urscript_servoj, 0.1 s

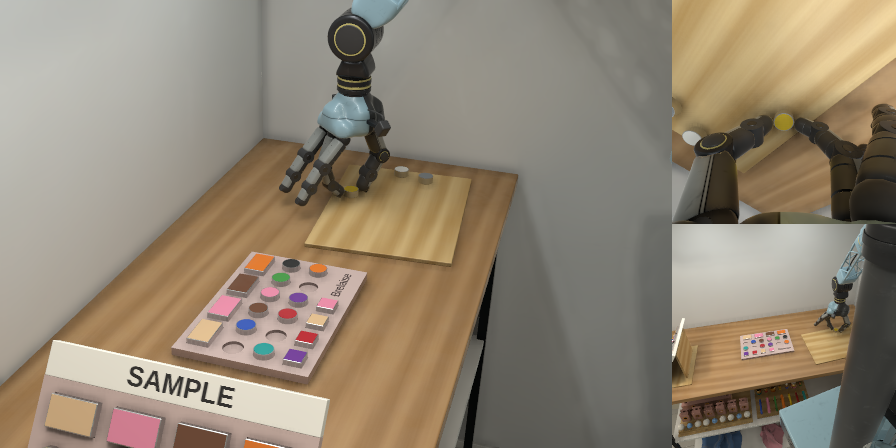R joints 38 49 15 100 -21 34 -46, 667 -311 32, 0 0 -100, 82 57 0, 28, tips 0 -27 176, 30 116 164, 0 24 177, -30 116 164. Torso joints 532. Camera 584 1146 694, 7 -89 -46, -100 -9 3
servoj([0.6668, 0.8553, 0.2633, 1.7414, -0.3617, 0.5931, -0.7965])
rq_move(209)
set_thumb([0.000, -0.027, 0.176])
set_index([0.030, 0.116, 0.164])
set_middle([0.000, 0.024, 0.177])
set_ring([-0.030, 0.116, 0.164])
set_torso([0.532])

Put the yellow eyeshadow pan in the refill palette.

servoj([0.6678, 0.8534, 0.2641, 1.7471, -0.3614, 0.5886, -0.7963])
rq_move(200)
set_thumb([0.000, -0.029, 0.175])
set_index([0.030, 0.125, 0.158])
set_middle([0.000, 0.027, 0.177])
set_ring([-0.030, 0.125, 0.157])
